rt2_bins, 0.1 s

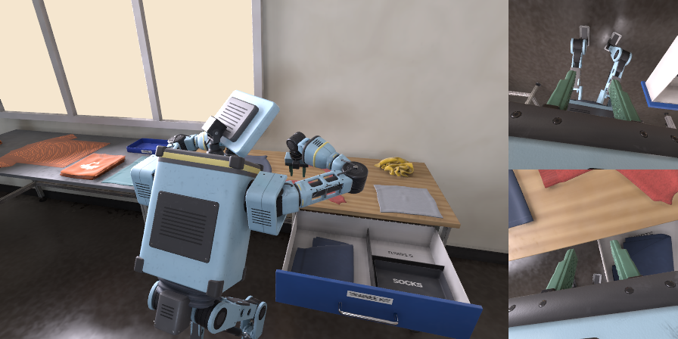R 503 -238 368, 34 2 -94, 9 -100 1, 50. L 353 63 351, -29 0 -96, 0 -100 0, 50. Base. Camera -774 -542 1031, 83 35 -44, 38 -93 -3

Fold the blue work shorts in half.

0 128 128 128 128 128 128 139 128 128 128 128 128 128 139 126 135 135
